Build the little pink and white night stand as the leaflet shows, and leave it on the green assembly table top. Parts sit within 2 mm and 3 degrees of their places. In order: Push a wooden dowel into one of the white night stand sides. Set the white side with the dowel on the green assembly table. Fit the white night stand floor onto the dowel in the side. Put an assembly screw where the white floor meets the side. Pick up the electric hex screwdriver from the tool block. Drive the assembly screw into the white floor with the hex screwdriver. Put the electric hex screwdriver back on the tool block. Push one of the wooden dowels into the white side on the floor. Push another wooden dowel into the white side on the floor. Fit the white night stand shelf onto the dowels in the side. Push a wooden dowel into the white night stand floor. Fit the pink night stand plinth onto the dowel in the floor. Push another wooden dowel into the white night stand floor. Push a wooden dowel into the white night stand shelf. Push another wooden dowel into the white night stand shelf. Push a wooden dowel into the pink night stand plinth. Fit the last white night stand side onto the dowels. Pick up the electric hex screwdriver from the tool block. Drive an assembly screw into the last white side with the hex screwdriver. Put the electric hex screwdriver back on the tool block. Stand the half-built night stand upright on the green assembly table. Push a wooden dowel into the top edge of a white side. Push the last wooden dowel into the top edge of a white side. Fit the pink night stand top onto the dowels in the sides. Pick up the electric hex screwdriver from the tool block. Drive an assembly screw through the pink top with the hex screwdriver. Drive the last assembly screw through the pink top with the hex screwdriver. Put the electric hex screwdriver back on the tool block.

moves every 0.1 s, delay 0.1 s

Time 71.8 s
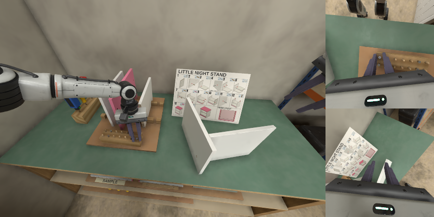C544 R598556322518588545537536414036e631532243 L465628335503598483401500485022e407532306 E506543

hold
hold
hold
L500498499
L500486499
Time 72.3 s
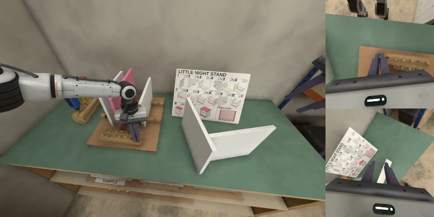C544 R598556322518588545537536414036e631532243 L465628335503598483401500485008e407532306 E506543

L501472500
L501466500501501499500e494482496
L504469497501502498500e495482496
L515483492504504494500
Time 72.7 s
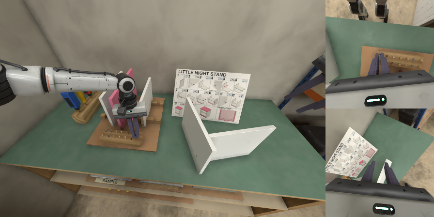C544 R598556322518588545537536414036e631532243 L465615334504599484401502486007e404525304 E506543

L526497485508507489500
L531503482511508487500
L532503482511508486500
L533503481510508486500e488504494
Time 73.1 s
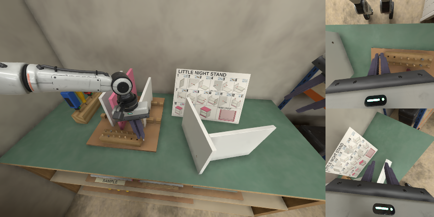C544 R598556322518588545537536414036e631532243 L476614328518598496402518497007e399526301 E506543

L533503481510509486500e492504496
L532502481510509487500
L532503480510508487500
L532502481511508486500
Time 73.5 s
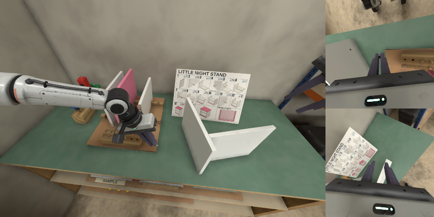C544 R598557322518588545537536414036e631532243 L491616320537593507408536514007e396529300 E506543

L531502481511508486500
L530502482510509486500
L529502483510509486500
L525503486511508486500
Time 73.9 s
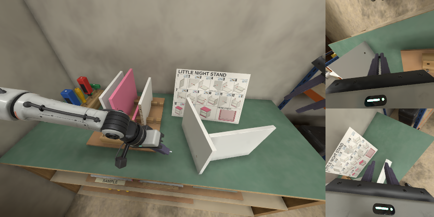C544 R598557322518588545537536414036e631532243 L506617311559579515422552535007e395538299 E506543

L521504489511508486500
L518505492511509487500
L514507496511508487500
L510508499511508486500
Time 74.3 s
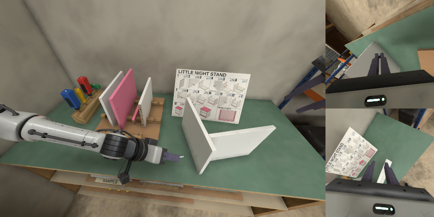C544 R598557322518588545537536414036e631532243 L513619307574565518436558551007e392553294 E506543

L506509501511508486500
L503509503511509486500
L502510505511509487500
L501510505511508487500
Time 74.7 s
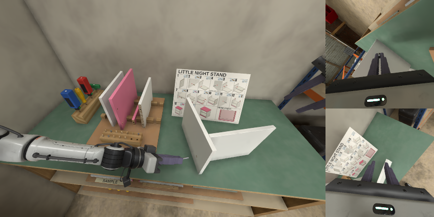C544 R598557322518588545537536414036e631532243 L516623308588545517457560567007e388565286 E506543

L500510504511508486500
L500511504511508486500
L502510504510508487500
L509507504508506490500
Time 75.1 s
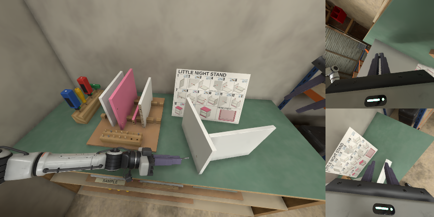C544 R598557322518588545537536414036e631532243 L516628309597524510478554581007e390578278 E506543

L515504504505503494500
L513502503
hold
L501500500500500500500
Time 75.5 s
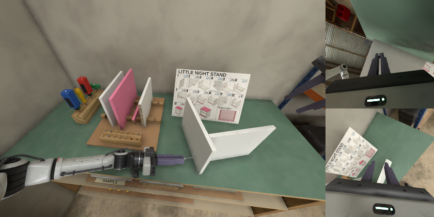C544 R598557322518588545537536414036e631532243 L521629311599516507486550585007e395582278 E506543

hold
hold
L505499502500501499500
L510499503
L511499502
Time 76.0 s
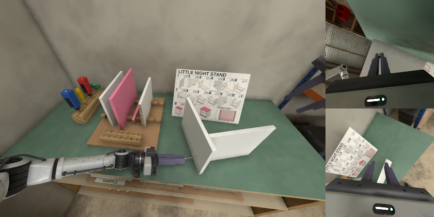C544 R598557322518588545537536414036e631532243 L522629311599514506487550586007e397583280 E506543

L509500502
L511500502
L512500502
L510499502
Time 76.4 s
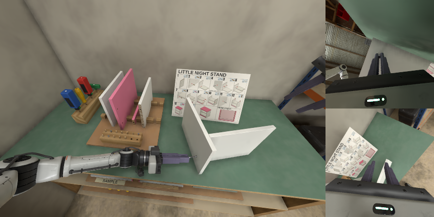C544 R598557322518588545537536414036e631532243 L527629312599515506487550585007e400584281 E506543

hold
hold
hold
L493500499
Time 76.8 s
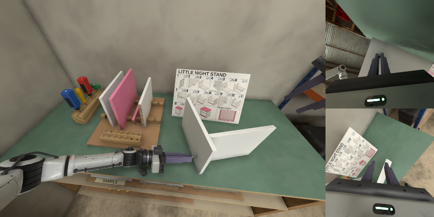C544 R598557322518588545537536414036e631532243 L529629313599515506487550585007e401584281 E506543

L485500497
L482500497
L485500498
L491500498
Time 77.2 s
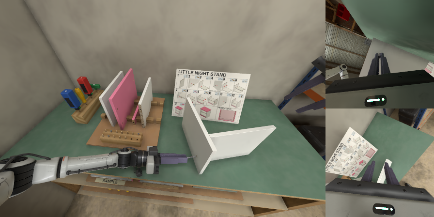C544 R598557322518588545537536414036e631532243 L522629312599515507487550585007e396583279 E506543

L496500499
L498500500
hold
hold
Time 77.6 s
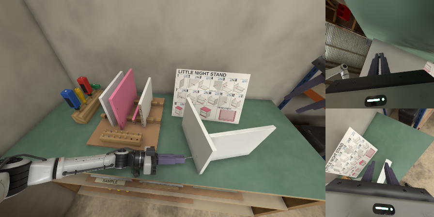C544 R598557322518588545537536414036e631532243 L521629311599515506487550585007e395582278 E506543

hold
L505500501500499499500
L509500501e506503502
L509500501500499500500
L507500502
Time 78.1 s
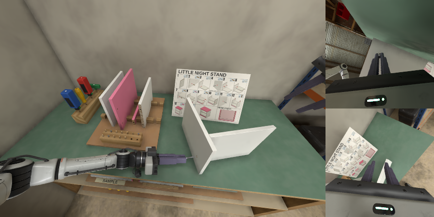C544 R598557322518588545537536414036e631532243 L524629312599514508486550585007e397583279 E506543

L505500502
L502501502
hold
L500502499
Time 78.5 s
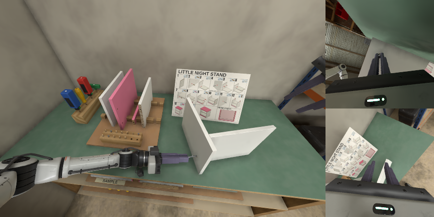C544 R598557322518588545537536414036e631532243 L525629312599514508486550585007e398584280 E506543

L500502498
L500500498
L501498498
L500498499
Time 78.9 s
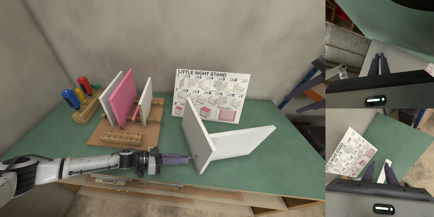C544 R598557322518588545537536414036e631532243 L525629312599514508486550585007e398584279 E506543

L500498500
L500497501
L500498502
L499500502
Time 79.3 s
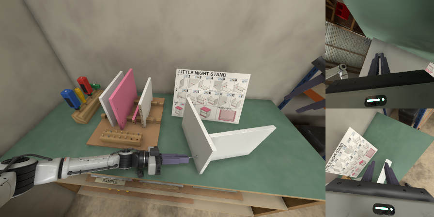C544 R598557322518588545537536414036e631532243 L525628312599514508486550585007e398584280 E506543

L500502501
L501502499
L507501500
L511500502
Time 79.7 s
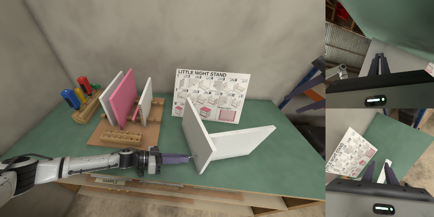C544 R598557322518588545537536414036e631532243 L526629312599514508486550585007e399584280 E506543

L509500502
hold
L501500500
hold
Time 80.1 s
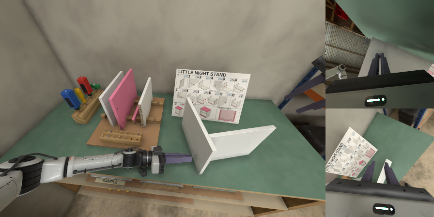C544 R598557322518588545537536414036e631532243 L529629313599514508486550585007e401585281 E506543

hold
hold
L500500500500500500515
hold
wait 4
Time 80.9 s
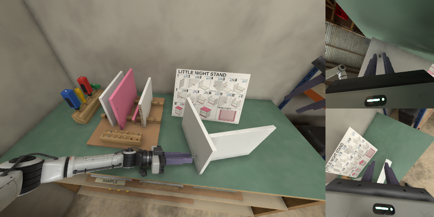C544 R598557322518588545537536414036e631532243 L529629313599514508486550585022e401585281 E506543

L490499499500499500540
L472497498498499500540
L464495501495496499531
L472492506490492498500
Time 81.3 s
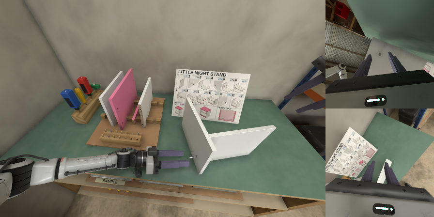C544 R598557322518588545537536414036e631532243 L519628313598514510484553583075e393582277 E506543

L480492509486489497500
L483492511485488497500
L482493511484489497500
L482493511485489497500
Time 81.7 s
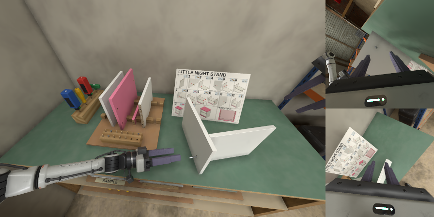C544 R598557322518588545537536414036e631532243 L510624317596514525473573563075e386581270 E506543

L483493511485488497500
L483493510485488497500
L482493510485489497500
L482493510485489497500
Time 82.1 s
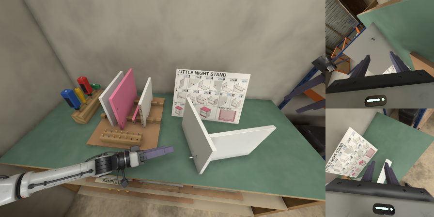C544 R598557322518588545537536414036e631532243 L503621321591517537467585542075e381580263 E506543

L481493510485488497500
L480492510486488497500
L478492511486488496500
L476491511486488495500
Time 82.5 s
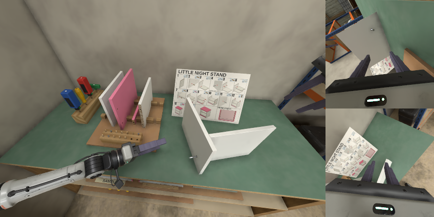C544 R598557322518588545537536414036e631532243 L494618326585523548467593515075e377579255 E506543

L474489511487488494500
L471488511488488493500
L469487512488488491500
L467486513489487490500
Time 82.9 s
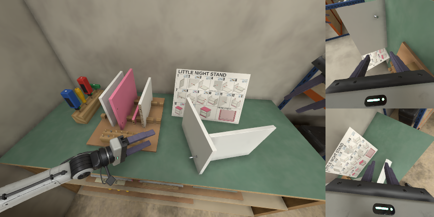C544 R598557322518588545537536414036e631532243 L479612332577524559479597488075e373576246 E506543

L465485513490487490500
L464485512490488490500
L463485512490488489500
L463485513491487489500
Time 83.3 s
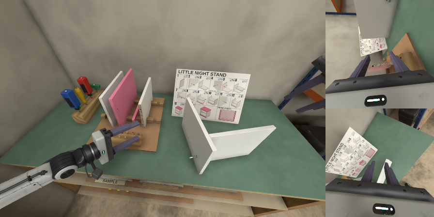C544 R598557322518588545537536414036e631532243 L463605337568523569498596470075e369572237 E506543

L471488510493490492500
L486494505497495496500
L497499502
hold
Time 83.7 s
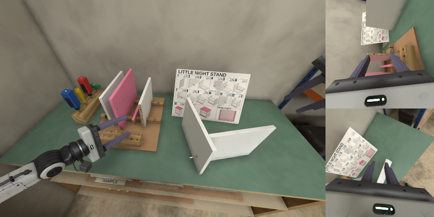C544 R598557322518588545537536414036e631532243 L458603339565523573505594466075e368570233 E506543

hold
L484494505496494496500
L468487510491489491500e500498483
L462485511490488489500e500497482
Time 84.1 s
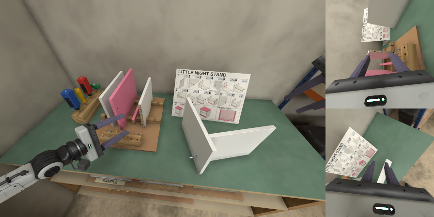C544 R598557322518588545537536414036e631532243 L451600341560523577515591461075e368570229 E506543

L463485512490488490500e501499484
L462486512490487490500e503502485
L462486512491487489500
L462486511491487489500
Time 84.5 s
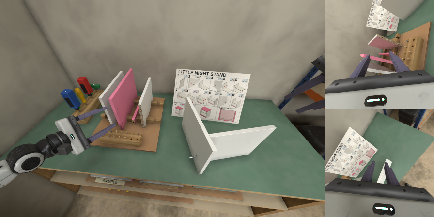C544 R598556322518588545537536414036e631532243 L432593347548527584539579452075e368569223 E506543

L462486511490487490500
L462486511490487490500
L461486512490487489500
L462487511491487489500
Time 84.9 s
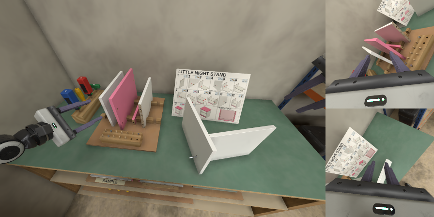C544 R598556322518588545537536414036e631532243 L415587351536533587561563451075e369571221 E506543

L462486511491487490500
L462487511490487490500
L463486511490487490500
L462487510490487490500
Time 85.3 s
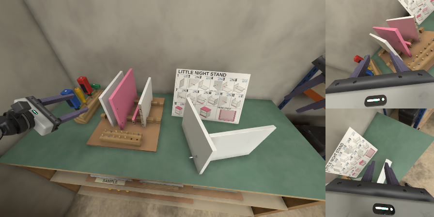C544 R598556322518588545537536414036e631532243 L399581356525542587578544456075e368570224 E506543

L462487510490487489500
L463487510491487489500
L464488510491487490500
L464490511490487490500
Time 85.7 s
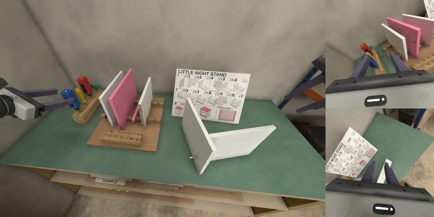C544 R598556322518588545537536414036e631532243 L382575360516551585592524468075e365564231 E506543

L466495512490487490500
L470506516491488489500
L475517520493488490500
L485528521495490492500
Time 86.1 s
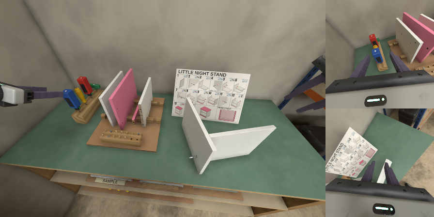C544 R598556322518588545537536414036e631532243 L370580368510559580598506483075e362553239 E506543

L495536521497492494500e494457519
L498530515498495496500e495452515
L499515506e500472509
L501505501500499500500e500493503
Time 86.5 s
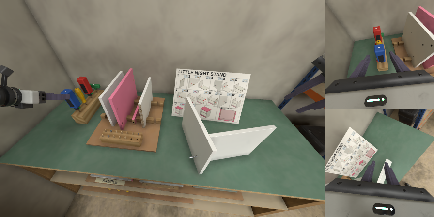C544 R598556322518588545537536414036e631532243 L369589373508561579599501490075e360538245 E506543

Le499498499
hold
hold
hold
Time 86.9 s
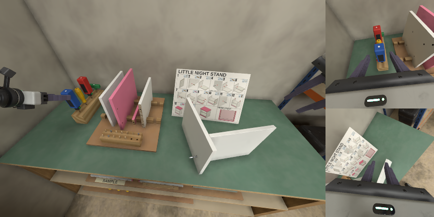C544 R598557322518588545537536414036e631532243 L369590373507561579600501490075e360537245 E506543

hold
L502505507
L502510514
L501514520
L503519524
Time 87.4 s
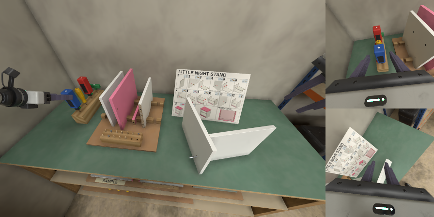C544 R598557322518588545537536414036e631532243 L370593378507561579600501490075e363523256 E506543

L503520525
L503519523
L501514516
L500508509
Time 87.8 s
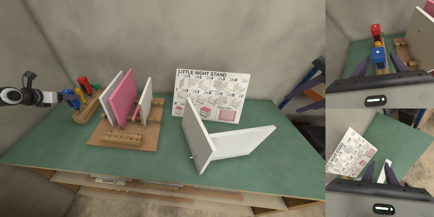C544 R598557322518588545537536414036e631532243 L371601388508561579599501490075e367526268 E506543

L500503503
hold
hold
L499501500500500499460
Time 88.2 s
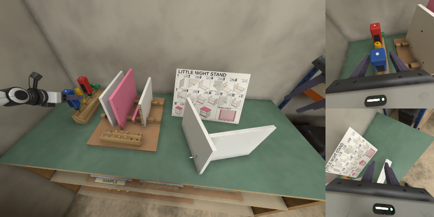C544 R598557322518588545537536414036e631532243 L372602389507561579599501490075e368526269 E506543

L499501500500500499460
L499500500500500500460
L500499500500500500460
L501500500500500500460
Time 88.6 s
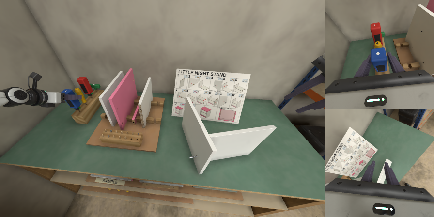C544 R598557322518588545537536414036e631532243 L371602389508561579599500490042e368527269 E506543

L501500500500500500490
L501500500500500500490
L500500500500500500490
hold
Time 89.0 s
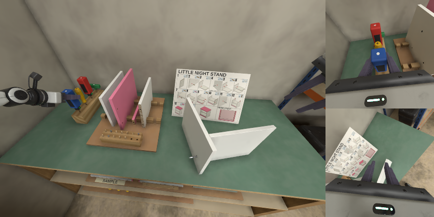C544 R598556322518588545537536414036e631532243 L371602389508561579599500490042e368526269 E506543

hold
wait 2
L500481500e501485498
L500462500e501475495
L501450500
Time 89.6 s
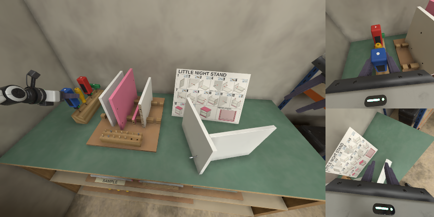C544 R598557322518588545537536414036e631532243 L372595389508561579599500490042e368521267 E506543

L503453497500500500500
L513463488500500498500
L524473476500500496500e495481475
L533481468501499494500e498475473
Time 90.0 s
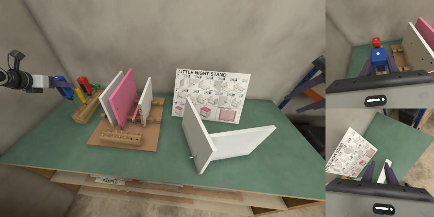C544 R598557322518588545537536414036e631532243 L377579383509561579599497490042e367512259 E506543

L539486464501499493500e509460479
L541489461500500492500e525442488
L540488460499500492500e537437493
L538485461500499491500e534450489
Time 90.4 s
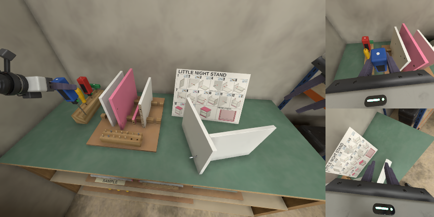C544 R598557322518588545537536414036e631532243 L393573367515559580599486491042e377488253 E506543

L539482463500499488500e520470478
L537476466500498485500e502489464
L536472469500498483500e488505454
L533469475500498482500
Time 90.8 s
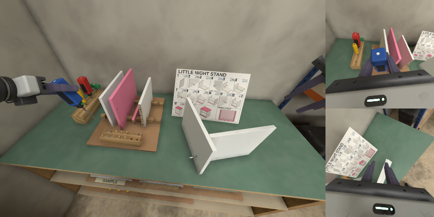C544 R598556322518588545537536414036e631532243 L410562350526554580593463495042e381480239 E506543

L531469483501499482500
L529475496501499481500
L528484509501498481500
L526495526501498482500
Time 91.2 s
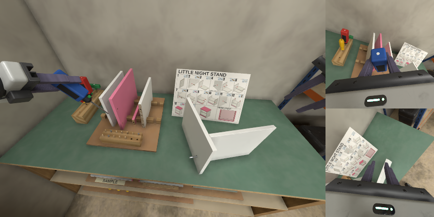C544 R598556322518588545537536414036e631532244 L421553349536545582581441497042e374488231 E506543

L523504537500498485500
L514505529500499490500
L505502511
hold
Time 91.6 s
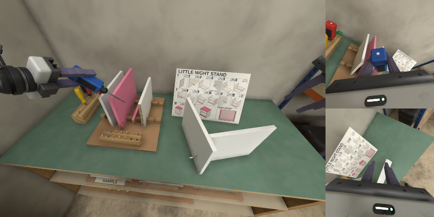C544 R598556322518588545537536414036e631532243 L427555360541540582571430498042e375489245 E506543

hold
hold
B493500500
L500499500 B478500499
